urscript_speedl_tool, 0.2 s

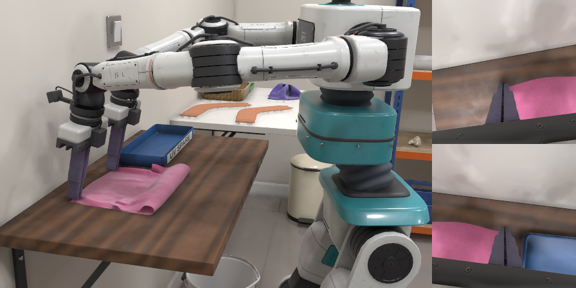R -255 416 1190, -20 98 5, 25 0 97, 2. L -300 416 1002, -21 98 4, 25 1 97, 1. Base. Camera 434, 1 29 96, 100 -2 0

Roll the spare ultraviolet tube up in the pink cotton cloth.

speedl(in_tool([-0.006, 0.001, -0.140, 0.00, 0.00, 0.00]), a=5) # right
rq_move(255) # right
speedl(in_tool([-0.005, 0.000, -0.134, 0.00, 0.00, 0.00]), a=5) # left
rq_move(255) # left
set_base([0.000, 0.000, 0.00])
